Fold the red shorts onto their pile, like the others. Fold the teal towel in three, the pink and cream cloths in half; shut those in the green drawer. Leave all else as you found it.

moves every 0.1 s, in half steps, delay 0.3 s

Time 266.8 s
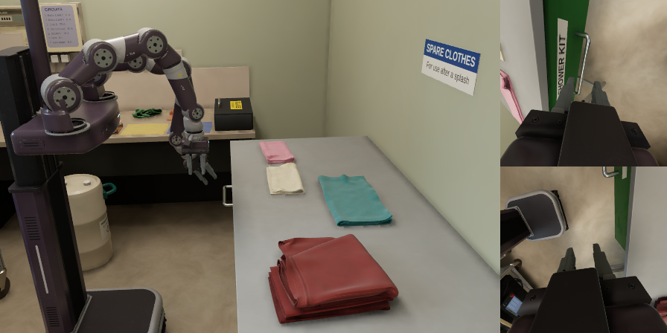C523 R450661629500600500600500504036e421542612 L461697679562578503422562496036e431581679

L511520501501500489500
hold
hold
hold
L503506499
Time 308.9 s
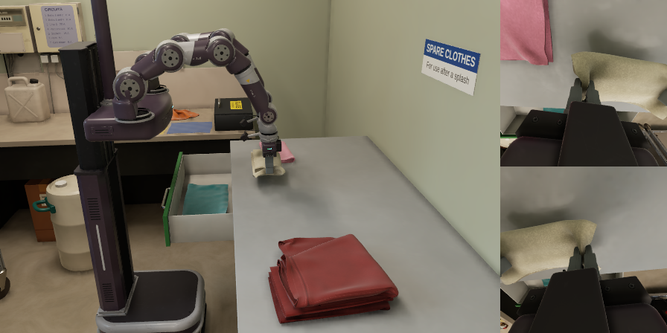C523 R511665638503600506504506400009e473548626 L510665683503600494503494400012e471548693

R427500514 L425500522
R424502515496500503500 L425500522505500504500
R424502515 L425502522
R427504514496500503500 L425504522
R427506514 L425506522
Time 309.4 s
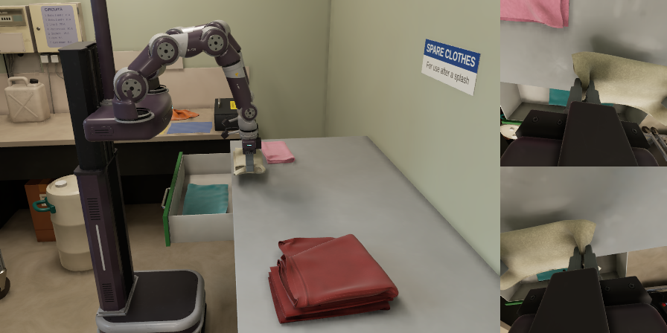C523 R495665642502600502505501400009e467543633 L493665688502600499505498400012e467542693

R427508514498500504500 L428506521
R426510512 L429508520501500503500
R427512510 L427512519
R425520509 L425520518
R423528508 L423526517
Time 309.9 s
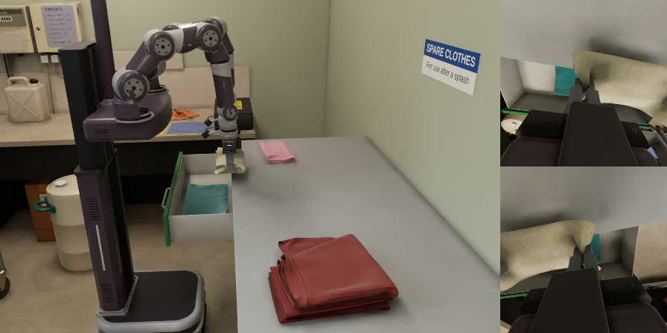C523 R474667648501600501504501400009e461541641 L472667693501600500505500400012e465541695

R431538505e492534540 L431534514
R446544503 L448542511
R467550500 L470550508
R484556497497500501500e500530509 L484556506e530568497
R489564495e510566516 L492562503
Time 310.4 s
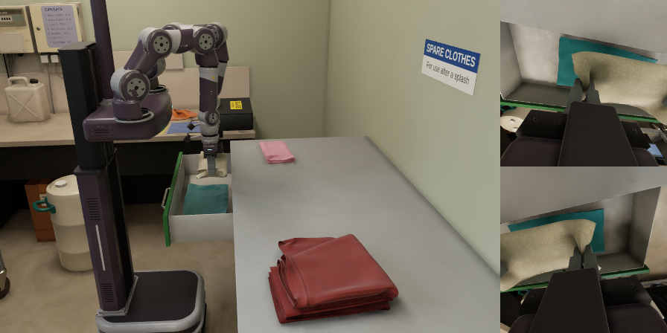C523 R459674651501600501505501400009e457549650 L456674697500600499505499400012e467550696

R492568494 L494568504
R494560495 L494558504
R494544495 L495544502
R494524493 L497524501
hold
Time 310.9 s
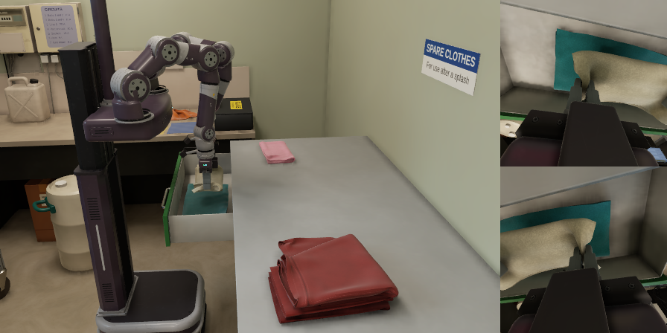C523 R456691652500600501505501400009e459565654 L454691697500600499505499400012e472568696

L496498503
hold
R496500494
R496508494 L499506502
R496516494 L501516503
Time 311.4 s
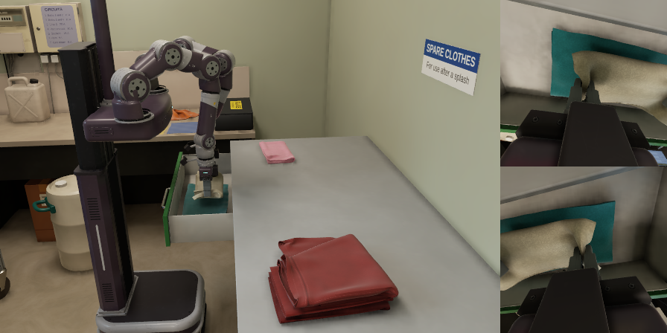C523 R456696652500600501505501400009e460569654 L454696697500600499505499400012e473572696

R498526495 L500528504
R497534496 L498534504
R495538496 L496536503
R494538495 L495536502
R488536492 L488534501
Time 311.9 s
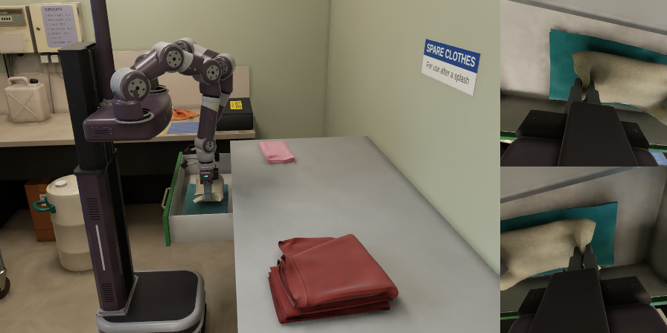C523 R456701652500600501505501400009e460574654 L454702698500600499505499400012e473578696

R481534493 L484532501
R481526493 L481526502
R481518493 L486518502
R487510494 L490508502
L495502502
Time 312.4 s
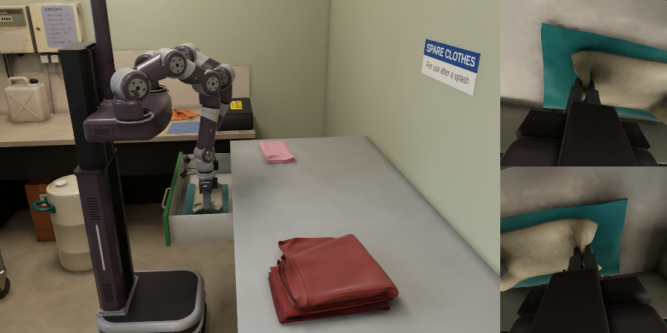C523 R454711652500600501505501400009e459584655 L451711698500600499505499400012e472587695

hold
hold
R495498487497500501539 L497498507502500501536
R496498480 L496498514
R498498481 L499498517
R499498484 L499498515
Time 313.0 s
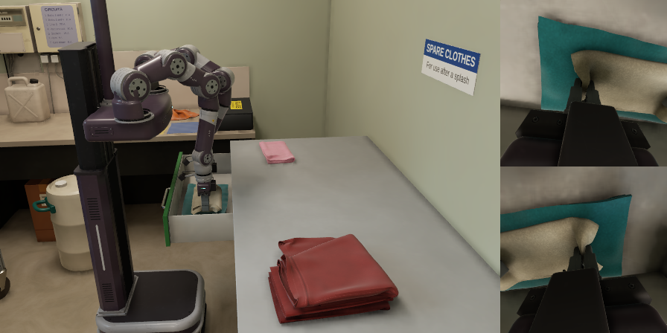C523 R453712652500600501505501400009e459585655 L451712698500600499505499400015e471589696

R499498484 L498498514
R499498484 L496496514
L498496508
L499498502
R498498499
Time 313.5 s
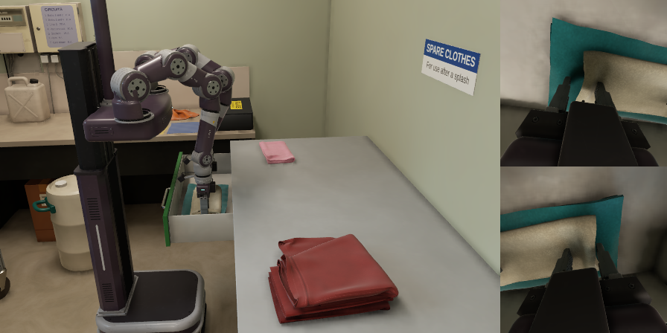C523 R453712647500600500505500400048e460586652 L450712702500600500505500400048e472589702

hold
hold
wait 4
R500498487 L498498510
R499498473 L498496523
R499494469 L497492530
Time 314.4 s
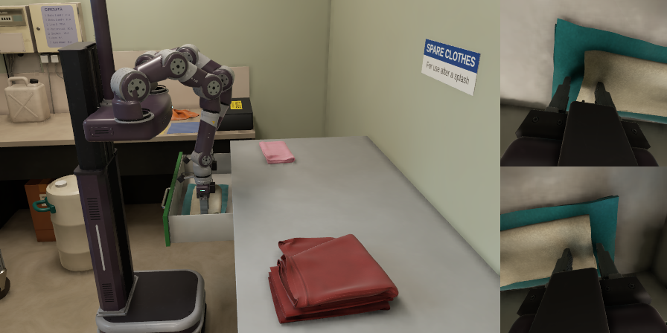C523 R453712646500600500505500400048e461585651 L450712703500600500505500400048e472589702

R498486471 L497486530
R499468478 L499470522
R499452484 L498452514
R500448491 L499446506
R500448496 L499448502
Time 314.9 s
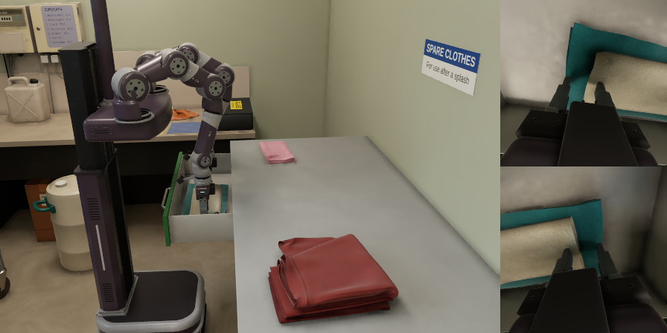C523 R453708639500600500505500400048e464583645 L450709710500600500505500400048e472585712

R500450500 L500450500
R500450500 L501450498
R500450500 L502450496
R500452500 L502452496
R501462503 L500460496
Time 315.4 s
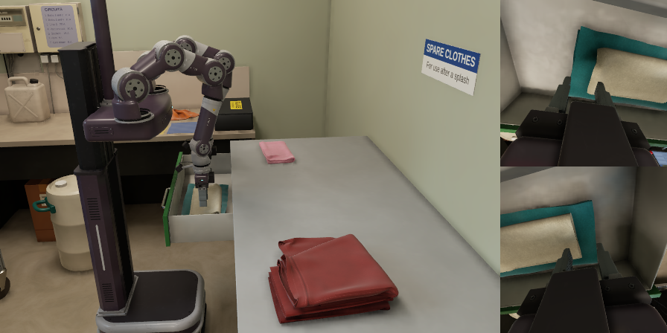C523 R453695638500600500505500400048e464569644 L450695711500600500505500400048e472572713

R501472503 L499470497
R500484500 L499484497
hold
R498498499
hold
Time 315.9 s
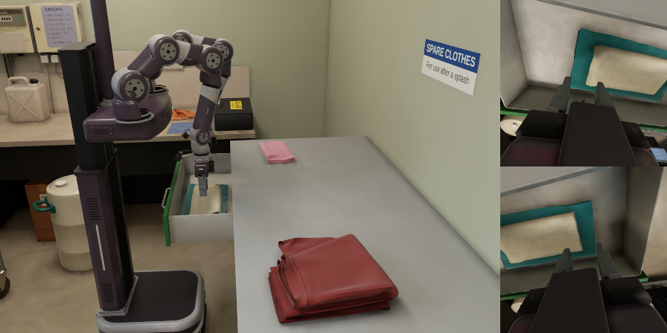C523 R454686639500600500505500400048e463560643 L451686710500600500505500400048e471562712

B500501500
B501509500
B502522500
B502537500
B503549500
B504555499
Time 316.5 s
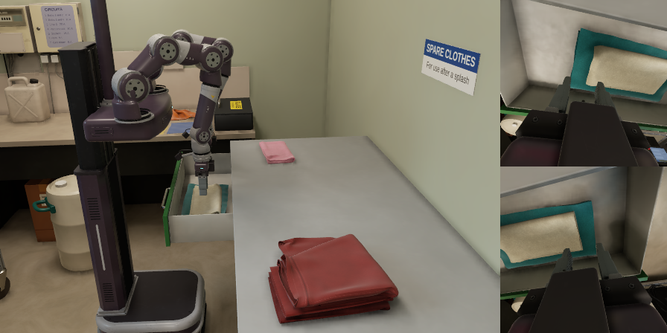C523 R454686640500600501505501400048e463559648 L451686712500600501505501400048e471562716

B504556499
B504551500
B503541500
B502527500
B501512500
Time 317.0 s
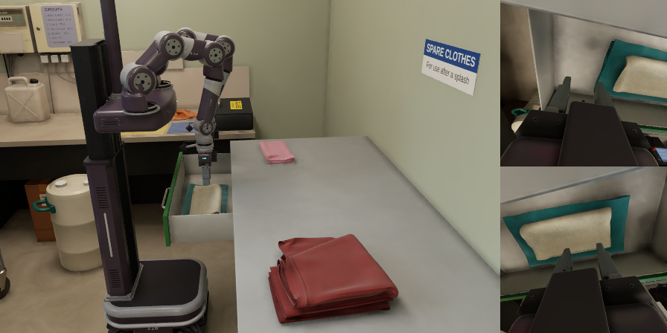C523 R455686669500600500504500400048e464559675 L452686740500600500505500400048e472562744

hold
hold
hold
hold
hold
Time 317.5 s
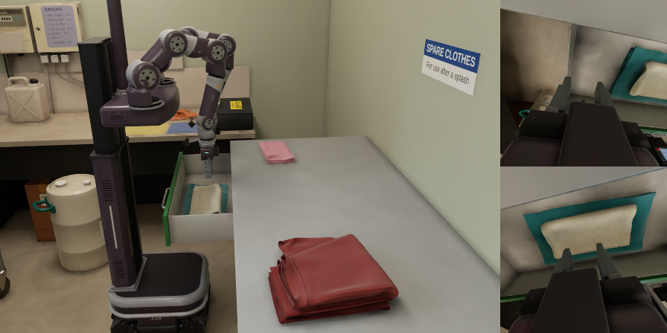C523 R455686677500600500504500400048e465560682 L452686748500600500504500400048e472562750

hold
hold
hold
R504480502500500500508 L500478500500500500504
R511458505 L503458504
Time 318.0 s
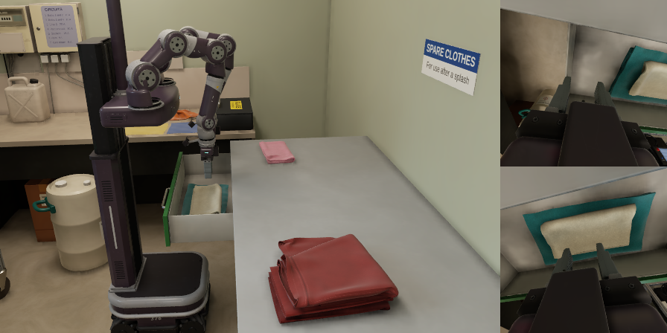C523 R455686678500600500504500400048e464559682 L452686749500600500505500400048e472562751

R522444510 L511442505
R531440514 L517438506
R546448519500498500500 L532446508501498498500
R560462524 L547462509
R572472530 L564472510500498500500
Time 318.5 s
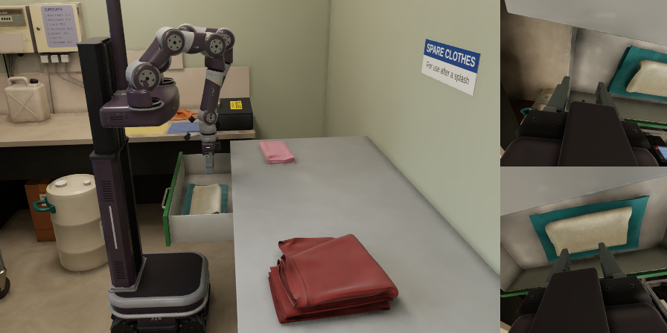C523 R459677679500600500504500400056e462548681 L454676750500600500505500400052e470550752

R579476530500498500500 L575476511500496500500
R582480532 L579480511
R582484532 L582484510500498500500
R582488532501498498500 L580488509500496500500
R581490529 L578490508
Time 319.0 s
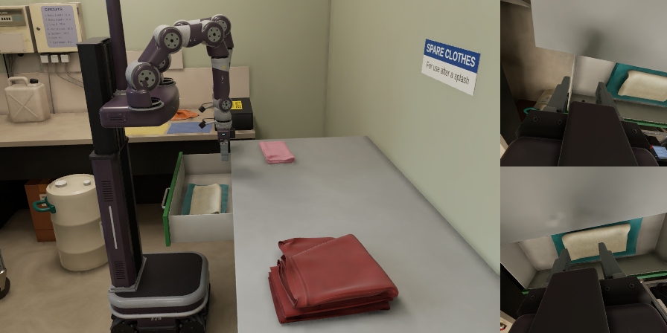C523 R477668687500600500506500400056e463542680 L469668753500600500507500400052e467540753

R579492528502498496500 L578492508500498500500
R579494528 L578494508500498500500
R578496526502500496500 L579494506501496498500
R578496526503498495500 L579496506
R578498526505498494500 L581498507496498498500
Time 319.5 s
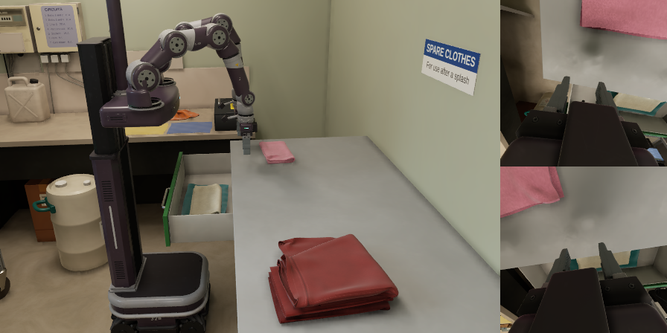C523 R501665696501600501508501400056e468548680 L493665756499600500510500400052e470542753

R579504524507498494500 L582502505493498497500
R578510521509498495500 L582510505491498496500
R574516521511498494500 L580516504489498495500
R560516517511500494500 L565514504489498495500
R544512510509500495500 L546512502494498495500
